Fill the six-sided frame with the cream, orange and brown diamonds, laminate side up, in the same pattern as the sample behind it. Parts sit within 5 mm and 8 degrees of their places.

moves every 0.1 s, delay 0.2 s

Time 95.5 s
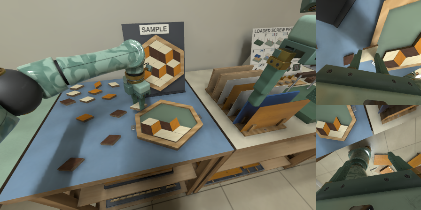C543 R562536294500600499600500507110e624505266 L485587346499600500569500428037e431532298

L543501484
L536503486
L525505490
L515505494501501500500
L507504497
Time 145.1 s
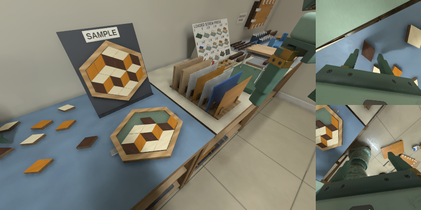C543 R562535293500600499600500507110e624505266 L365595300500600500500500600055e364534228

L500504499
L501501500
hold
hold
L500499500500500500460
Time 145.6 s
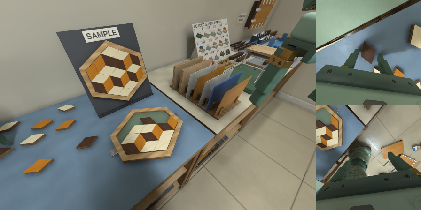C543 R562535293500600499600500507110e624505266 L365598300500600500500500600055e364535228

L500499500500500500460
L500499499500500500460
L500500499500500500490
L500499500500500500490
L501493500500500500490
L504486501500501500500
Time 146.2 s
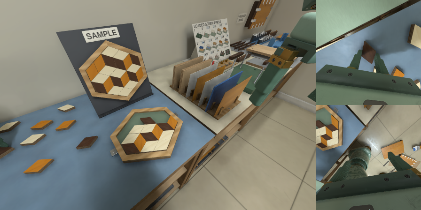C543 R562535293500600499600500507110e624505266 L365597300500600500500500600037e364535228

L512480503500503500500
L521477506500505500500
L534481509500508500500
L544487511500510500500
L549493513500511499500
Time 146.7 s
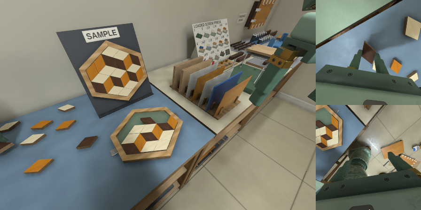C543 R562535293500600499600500507110e624505266 L372588302500600500506500600037e365532231

L551498514500511499500
L551500514500512499500e509485529
L550500513500512499500e512484532
L550499513500512500500
L550500514501511500500
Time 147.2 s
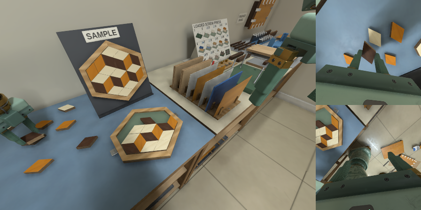C543 R562535294500600499600500507110e624505266 L399587310500600500528500596037e369525246

L551500514501511499500
L551499513500512499500
L550499514500512499500
L550500514500512499500
L551500514501512499500
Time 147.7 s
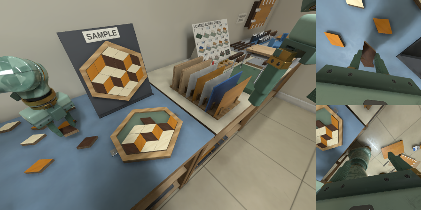C543 R562535294500600499600500507110e624505266 L427587317499600499548501588037e381520266

L551499514501511500500
L550499514501511500500
L551499514500512499500
L551499514500512499500
L549500514501511499500
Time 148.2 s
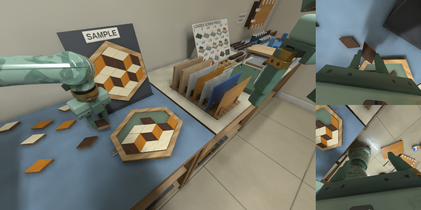C543 R562535294500600499600500507110e624505266 L454587324499600500566501575037e400518284

L543502512501510499500
L535504509501508500500
L525504507501506500500
L515505504
L507504502500502499500
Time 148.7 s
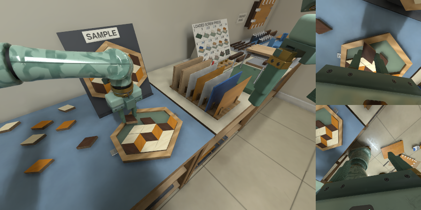C543 R562535294500600499600500507110e624505266 L478588330499600500579501561037e418520293

L502502501
hold
hold
hold
hold
hold
